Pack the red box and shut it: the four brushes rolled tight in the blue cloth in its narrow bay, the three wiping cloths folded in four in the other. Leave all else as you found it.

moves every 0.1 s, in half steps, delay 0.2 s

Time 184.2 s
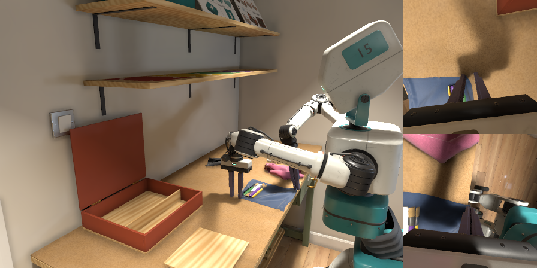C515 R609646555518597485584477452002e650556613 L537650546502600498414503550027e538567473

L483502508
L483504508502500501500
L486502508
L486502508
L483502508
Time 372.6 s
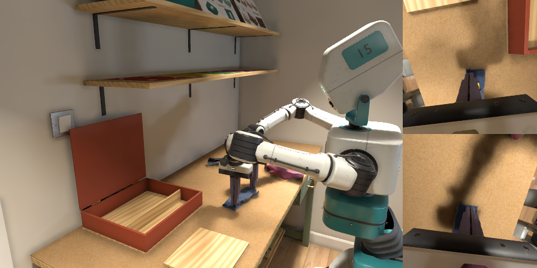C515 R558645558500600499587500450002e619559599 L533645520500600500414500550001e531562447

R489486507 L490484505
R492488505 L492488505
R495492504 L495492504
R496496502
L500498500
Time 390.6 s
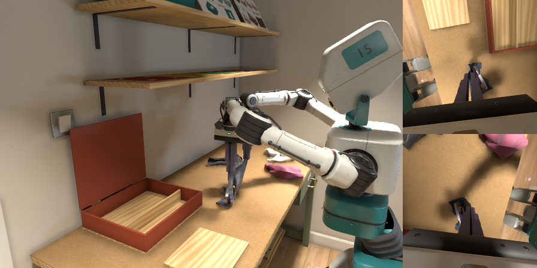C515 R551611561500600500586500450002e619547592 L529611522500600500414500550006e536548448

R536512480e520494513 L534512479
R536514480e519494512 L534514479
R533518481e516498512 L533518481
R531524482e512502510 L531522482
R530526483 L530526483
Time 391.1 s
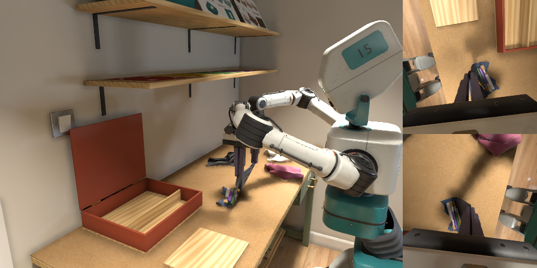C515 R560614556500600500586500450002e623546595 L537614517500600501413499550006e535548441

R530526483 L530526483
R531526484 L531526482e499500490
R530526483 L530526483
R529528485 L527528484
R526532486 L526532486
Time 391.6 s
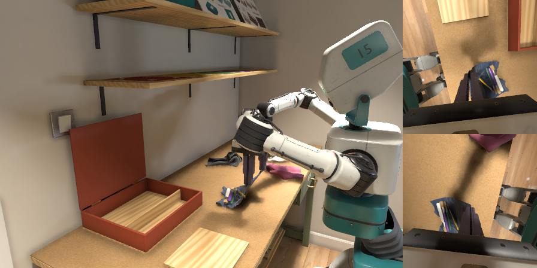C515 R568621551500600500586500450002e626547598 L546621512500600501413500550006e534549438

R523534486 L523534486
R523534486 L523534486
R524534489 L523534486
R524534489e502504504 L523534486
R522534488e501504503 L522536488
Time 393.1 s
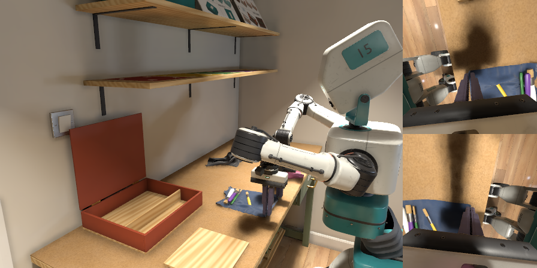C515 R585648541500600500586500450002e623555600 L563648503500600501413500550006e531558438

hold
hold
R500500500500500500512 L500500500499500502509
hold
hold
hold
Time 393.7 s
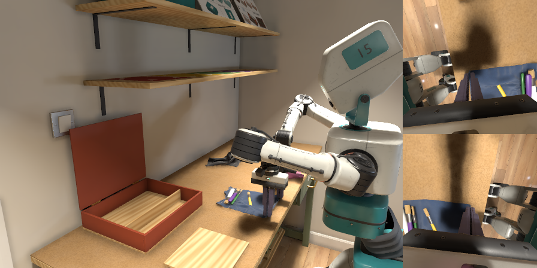C515 R585648541500600500586500450002e623555600 L563648502500600501413500550006e531558438

hold
hold
R500500500500500500512 L499500502500500500510
hold
L500500500
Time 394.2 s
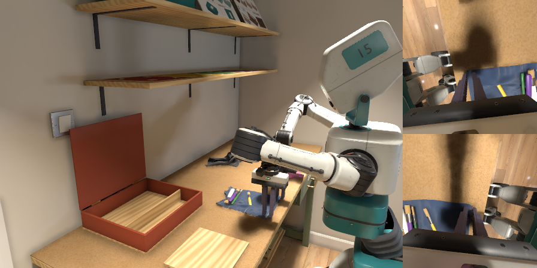C515 R585648541500600500586500450014e623555600 L563648502500600500413500550015e531558438

hold
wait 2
R499490502 L500488500
R496478502 L497476501
R494466501 L495464504
R492460502 L490458505498500499500
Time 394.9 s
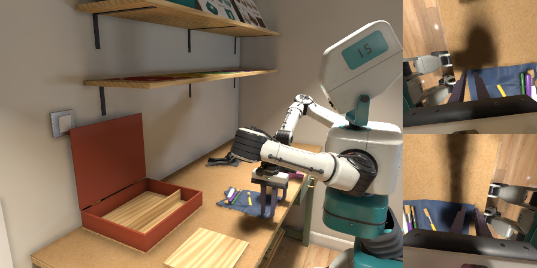C515 R585647541500600500586500450026e624555600 L563647502500600500413500550025e531557438

R481464507 L479462510
R469472511 L466470516
R464476515e499490494 L462474519
R463476514 L459472519
R464476512 L461472520e503490502
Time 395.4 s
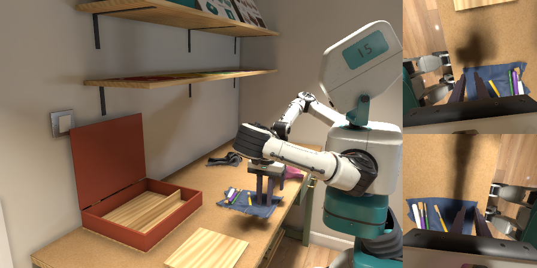C515 R581638542500600500586500450026e625552600 L558638505500600500413500550025e532554436

R462476511 L461474520e504490505
R461476513 L461478520500500500500e502494508
R461478513 L458482521e501498510
R460482510 L459486524
R460484510 L458486525
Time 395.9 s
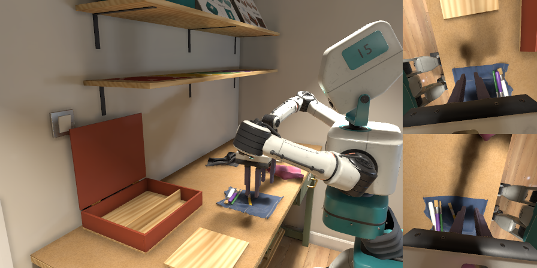C515 R571631546500600500586500450026e623550598 L547630510501600500413501550025e533553437

R458484511 L456486524
R459484509 L459486524
R467486507 L467490519
R477490507 L477492514
R486496503e497492493 L487496506
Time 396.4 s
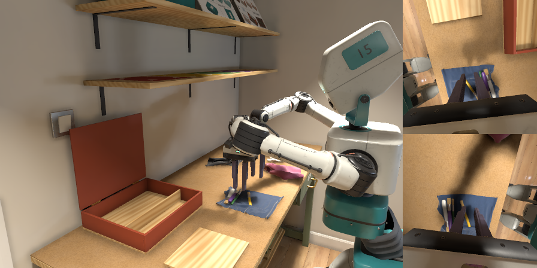C515 R560627549500600500586500450026e619551594 L536626517501600499413501550025e533553442

Re501492498
hold
hold
R498504496499496502500 L507504497503498499497
R496510491497492501500 L513510494507496497494
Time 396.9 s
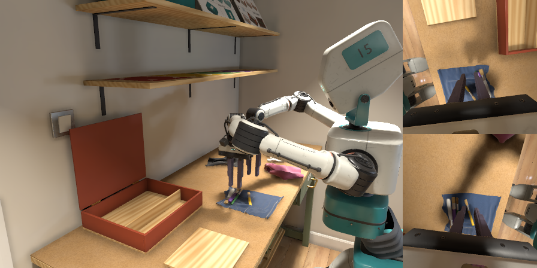C515 R556625550500600500586500450026e617550593 L533625519501600500413501550025e533554444

R495518485497486501500 L519516488509494496500
R492522483496482502500 L525520487510494495490e497506463
R490524482496480502500 L527520487510492495500
R490524482494480501500 L527520487510492495496
R491526480494480501500 L527520484511492493500
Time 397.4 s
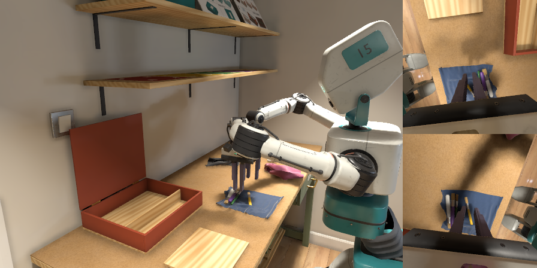C515 R555629547499600498591500458026e616553593 L537629516503600506411500547015e532555438

R491526480496482502503 L527520484513492494497
R492526483496484502500 L526520486512492496500
R494526487496484502500 L526524486510492495500
R495528490497486501500 L525526490508492495500
R495528490499488502500 L523528493507492497493
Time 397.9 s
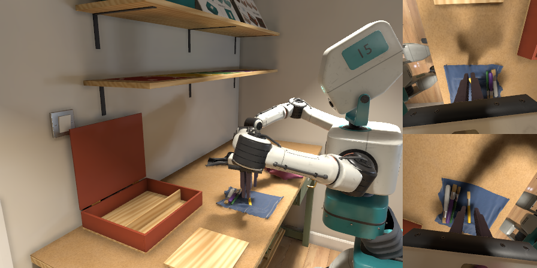C515 R553636542499600493597500475029e613558592 L544634512506598517408499539007e532559426

R495530490499488502500e490512494 L520530494507494497500
R498530489497488501500e490512494 L520532494507494497500
R497530493 L517532496506494499500
R498528499500498500500 L511532498504496498500
R500524500 L506528499e498508499
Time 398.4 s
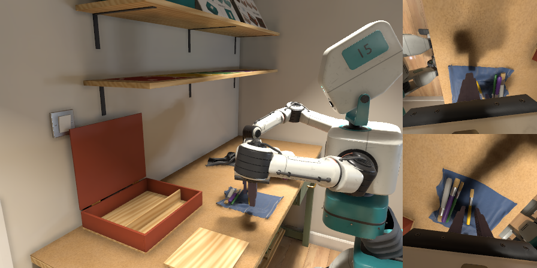C515 R551644539499600491599500488029e610563591 L550642510508597525406499533000e531564421

R500518500 L501522498
hold
R500502500 L500504500
R500500500500500500497
hold
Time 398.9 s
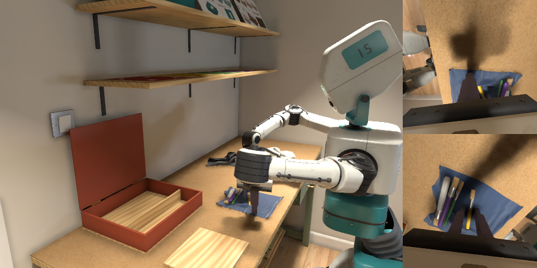C515 R551649539499600491599500489029e609566591 L552648510509596527405500531000e531566420

hold
R500500500500500500496
R500500500500500500509
hold
hold
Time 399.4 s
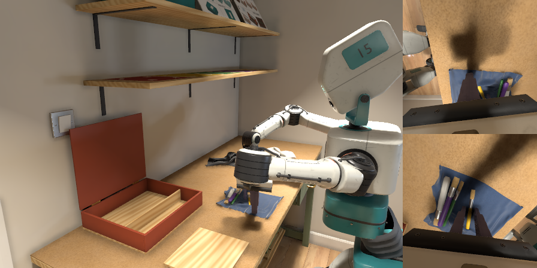C515 R551649539499600491599500489025e609566591 L552649510509596527405500531000e531566420

hold
L500502500
hold
L501504503
L501504503
L500504500
L500504500
hold
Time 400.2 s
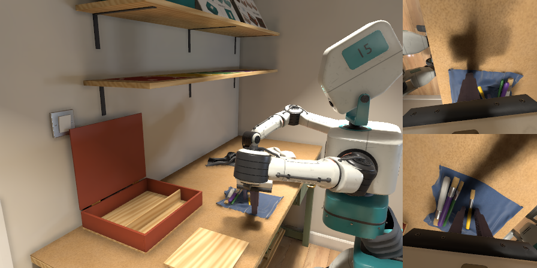C515 R551649539499600491599500489028e609566591 L552649510509596526405500531000e531566421

L500504500
hold
hold
R500502500500500500496
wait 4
R499500502500500500496
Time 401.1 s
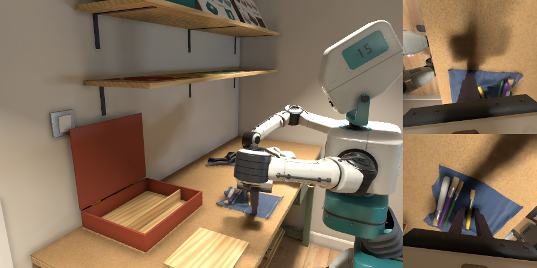C515 R551650539499600491599500489027e609566591 L552649510509596527405500531000e531567421

hold
R500500500500500500496
hold
R500500500500500500497
hold
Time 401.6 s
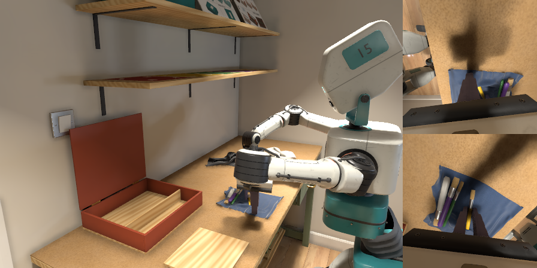C515 R551650539499600491599500489016e609566591 L552649510509596527405500531000e531567421

R500500500500500500497
hold
R500500500500500500497
hold
R499502502500500500497
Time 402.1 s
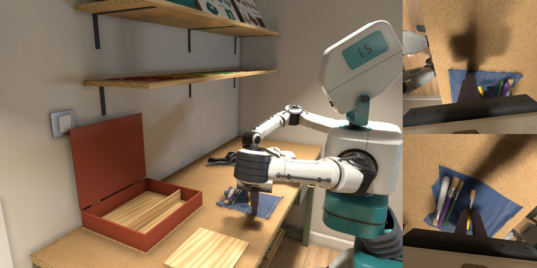C515 R551650539499600491599500489012e609566591 L552649510509596527405500531000e531567421

hold
R500500500
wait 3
R498500503
R498500506
R501500510
R500500514
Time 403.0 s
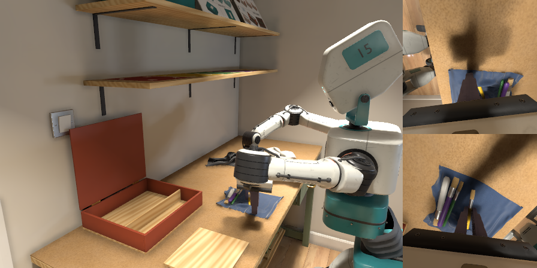C515 R551650539499600491599500489012e609566591 L552649510508596527405500531000e531567421

R502498515
R500498514
R500496514
R502496515
R502494515
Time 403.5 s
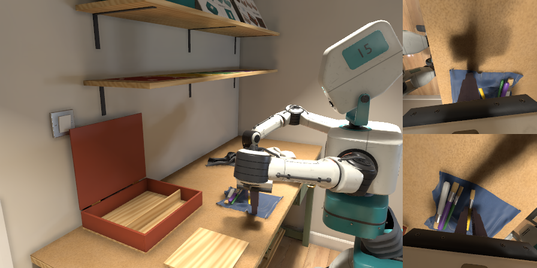C515 R552649542499600491599500489012e611566593 L552649510508596527405500531000e531567421

R500494514
R500494514
R500494514
R501494513
R501496513
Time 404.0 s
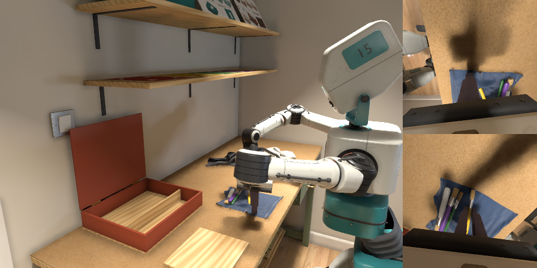C515 R552648546499600491599500489012e613566595 L552649510509596527405500531000e531567421

R501496510
R500498507
hold
hold
R500500500
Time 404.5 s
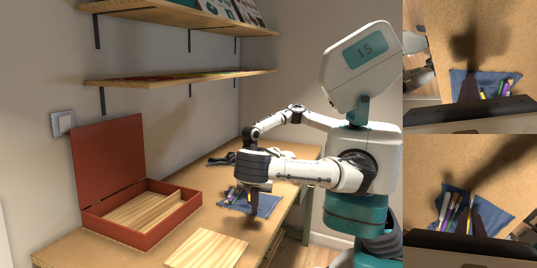C515 R552647549499600491599500489012e614566596 L552649510509596527405500531000e531567421

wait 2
R499498497500502500500 L497496501499500502500
R499498497500506500500 L494486498497502501510
R500498496500508500500 L491474499497502501508
R500498493500510500500e497488493 L488466497496504502510
R499496490500510500500e495488492 L484466499494504501500
R501496491500510500500 L479470503494506501504
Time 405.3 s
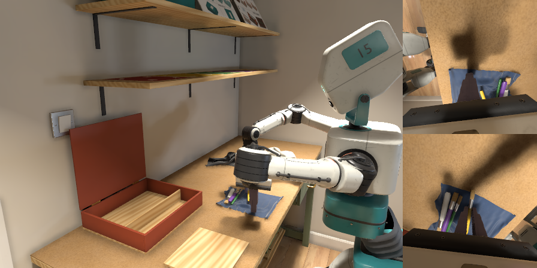C515 R552646549499600491599500485012e614565596 L551646510508596525405500532000e531565421

R500498493500510500500 L472478511496506502500
R498498492500512500500 L465484514496506502503
R499496490500512500500 L463486514497506501500
R501496491500510500500 L464488515497506501503
R501498491500510500500 L465488514496506502500
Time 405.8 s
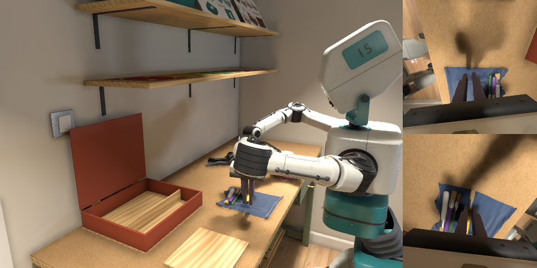C515 R552645547498600492597500475012e614563595 L544639512508598521407500537014e531562424

R499500490500510500500 L464488515496506502503
R499502490500510500500 L464488515496506502500e500490526
R500504488500510500500 L464490515496506502500
R503504488500512500500 L465496518495504504500
R501502487500512500500 L466504524495504504504
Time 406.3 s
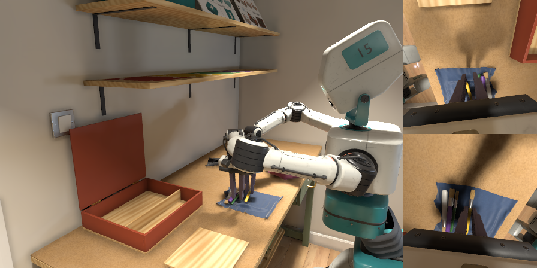C515 R552645544497600492594500465012e613563594 L534636516508598517409500542020e531561430

R500502488498510499500 L468508525495504504500
R500504488498510499500 L468508525495504504500
R499504487500510500500 L468508525495504504500
R500504488500510500500 L467508526495504504505
R499508490500508500500 L467508526496504502500e503500544
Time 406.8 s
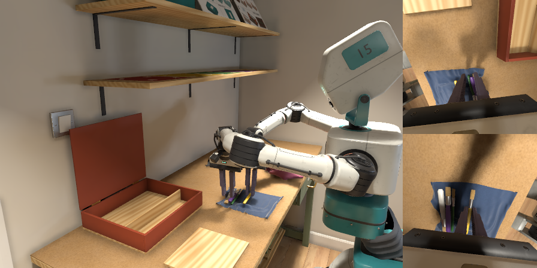C515 R552646541496600492590500456012e612562593 L525636522506599512411500546024e530562440

R501512491500506500500 L471506524496504502500
R500514493500504500500 L474504519495502504500
R500514496 L481504514
L490502508499502502500
hold
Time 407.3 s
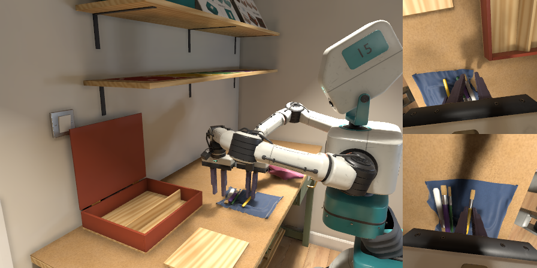C515 R552648538496600492586500450012e610563591 L517638528504600506413500549029e531563451

hold
hold
R499500502500500500505
hold
R500500500
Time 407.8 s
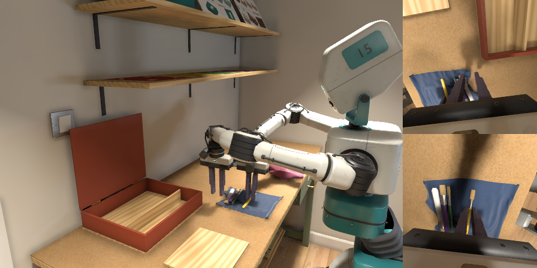C515 R552649538496600492586500450012e610564591 L516638529503600506414500550029e531563453

hold
R500500500500500500505
hold
hold
hold
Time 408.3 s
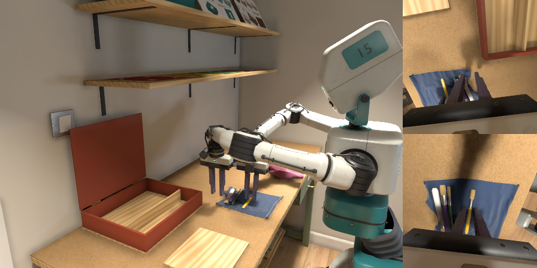C515 R552649538496600492586500450022e610564591 L516638529503600506413500550029e531563452

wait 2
R500492500499500502500e503490499
R498484499496500502500
R497476498495500504500 L500500500
R494472494492500505496
R489476491491498511500
R483484489490498515500
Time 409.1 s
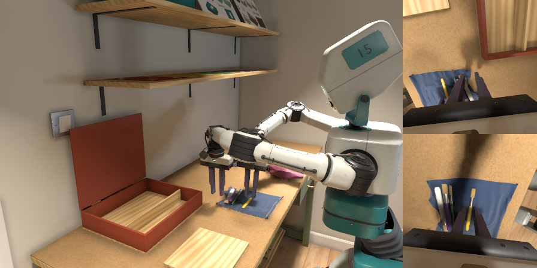C515 R552645538493599490586500450022e611562592 L516638529503600506413500550029e531563452

R478492486490498520496
R473496483489498521500
R474500481489498521496
R475504484489500521500
R476512485488498519497e510516514
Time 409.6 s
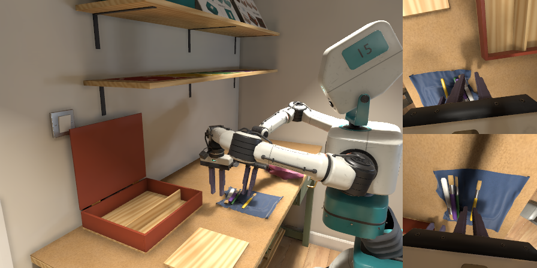C515 R546642534478595480586510451011e615563596 L516638529503600506413500550029e531563452

R478518486489498514500e503516507
R483518489491498511497e501518506
R488514493493498507500
R495508497
hold
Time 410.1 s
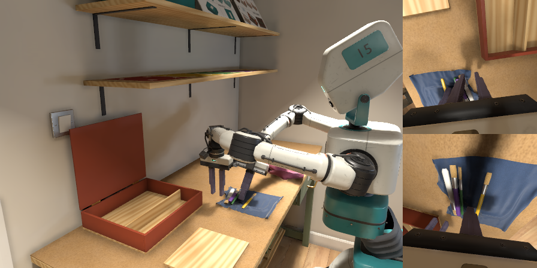C515 R540646530465589471585517451000e617567599 L516638529503600506413500550029e531563452

R500500500
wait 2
L500504500
R500502500 L500510500
L499514502497500501500
R498504499 L497518501496500500500
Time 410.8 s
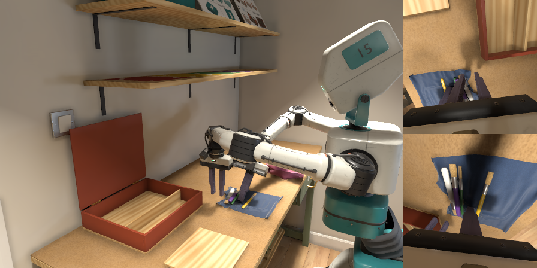C515 R540646530465589470585518451000e617568600 L516639529503600506413500550029e531564453

L499520502496500500500
L499520502
R500502500 L499518502498500499500
R500502500500502500500 L498518499497500498500
R498504499 L500520500
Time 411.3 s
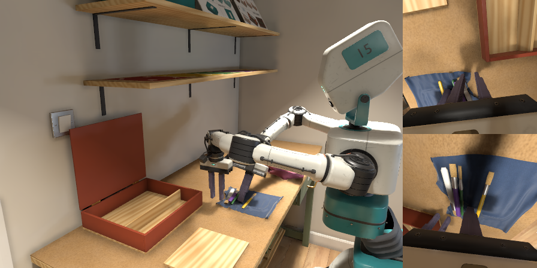C515 R540647530465589470585517451000e617569600 L515644530504600503413502550029e531566455

L500520500
L500516500
R500502500 L500510500
hold
R500500500 L500502500
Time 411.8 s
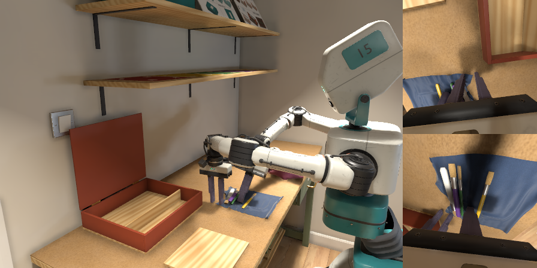C515 R540648530464589470585517450000e617569599 L515649529504600502413503550029e531569457

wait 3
R498502499 L500502500
R498504499 L500506500
R498506499 L500508500
R497506498 L500508500
R497506498 L502508501
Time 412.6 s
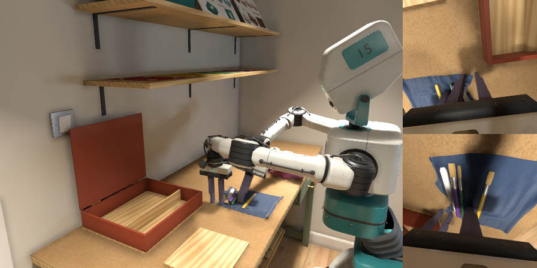C515 R539648530464589470585517450000e616569599 L515650529504600502413503550029e531570457

R498508499 L502510501
L502510501500500500500
R500506500
hold
hold
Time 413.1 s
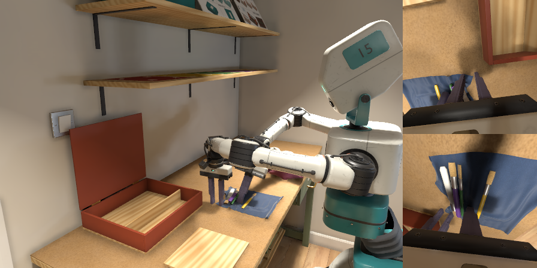C515 R539649529464588470585518450000e616570599 L515650529503600502413502550029e531570457

L502510501500500500492
L503508499
L506508499501500498487
L507508497
L502508497500500500494
L505508496
L505508496500500500497
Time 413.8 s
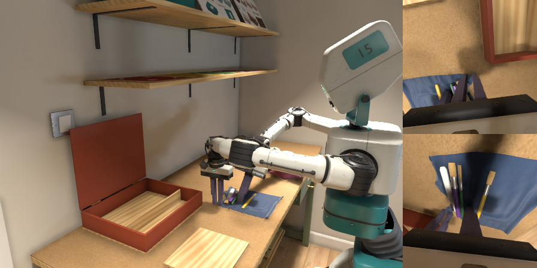C515 R539649529464588470585518450000e616570599 L516650529504600502413502550016e531570456

L505508496
L503508495498500499495
L505508496
L505508496
hold
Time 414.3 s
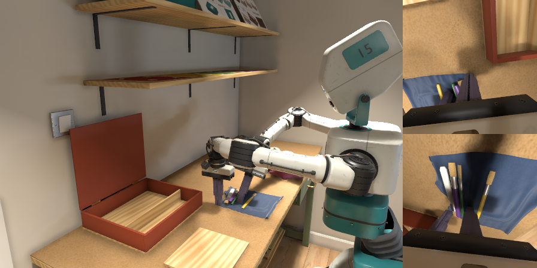C515 R539649529464588470585518450000e616570599 L517650529503600502413502550001e531569455

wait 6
L498502499500500500500
L498504499
L496502500
L493500500
L492496502502500501500
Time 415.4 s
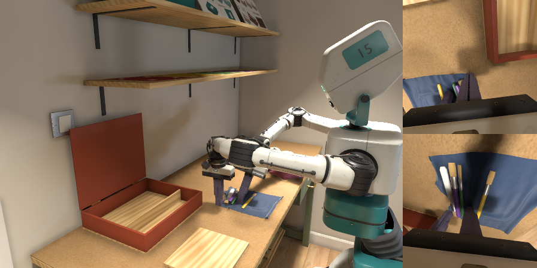C515 R539648529464589470585518450000e616570599 L517650529503600502413502550001e531569455

L493492503
L492490502
L492490502502502501500
L492492505
L491494504
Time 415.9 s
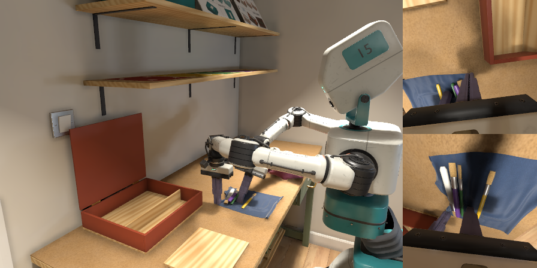C515 R539649529464589470585518450000e616570599 L516649529503600502413501550001e531569455

L490496505502500501500
L490498505501500503500
L490498505501500503500
L488498504
L487498506502500501500
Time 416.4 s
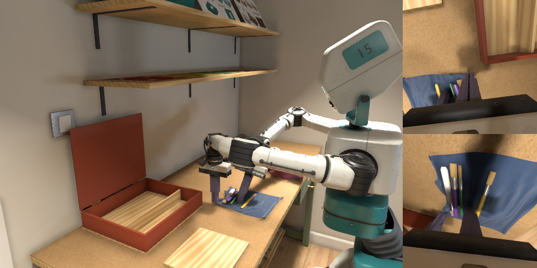C515 R539649529464589470585518450000e616570599 L513647530501600503414499550001e531569456

L490500505502500504500
L490500505
L488498504
L490498505502500501500
L490498505
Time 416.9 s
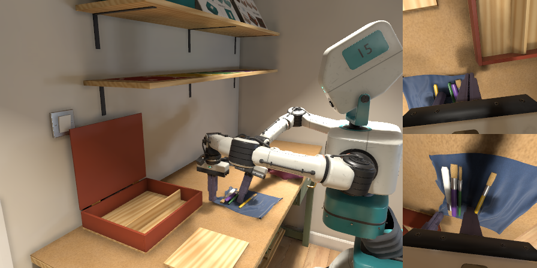C515 R539649529464588470585518450000e616570599 L510647531499600505414497550001e531569456

L488498504501498503500
L487498506501498503500
L487498506502500504500
L488498504
L489498502501500503500
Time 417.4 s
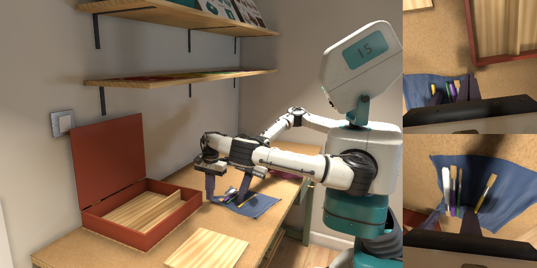C515 R539649529464588470585518450000e616570599 L507646533498600506413495550001e531569458

L491500504501500503500
hold
hold
hold
hold
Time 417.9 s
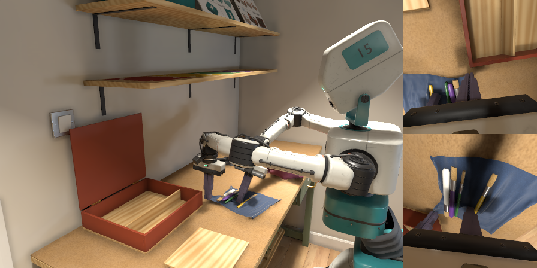C515 R538649529464588470585518450000e616570599 L506646534497600507414494550001e531569458

R508498503500500496506
R511488505503500492509
R512472510506500490500 L501500498
R512464515507500488511
R506470528507500488500 L503500499498500499500
R499478539507502488504
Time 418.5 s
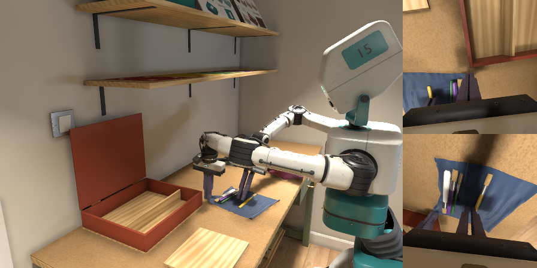C515 R541644531469591473586515451011e616567598 L505646533496600507414493550001e531569458

R494484543507502488500 L503502499
R494484543509500489503
R494484543509500489500 L501500498
R494484543509502489503e491484487 L503500499
R491488544509502489500 L503500499499500497500
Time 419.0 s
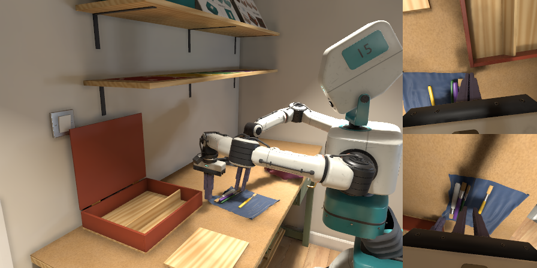C515 R540639542479596480587509451018e616564597 L506646533497600506414494550001e531569458

R488494545509502489500
R488500545509502489500 L501502498
R487504544508500491505
R485506545508500491500 L501500498
R483508546508500491500
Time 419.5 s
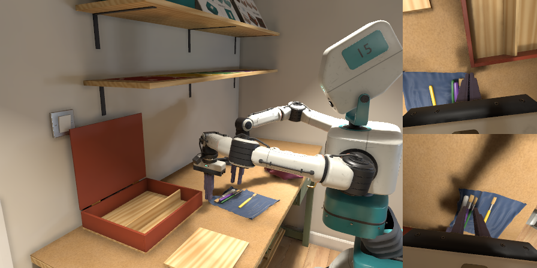C515 R537637554489599488587504450026e613562594 L506646533498600506414495550001e531570458

R484506544508500491500 L503500499498500499500
R485506543508502491503
R489504536509502494500
R491504525506500494500 L500502500
R494502513
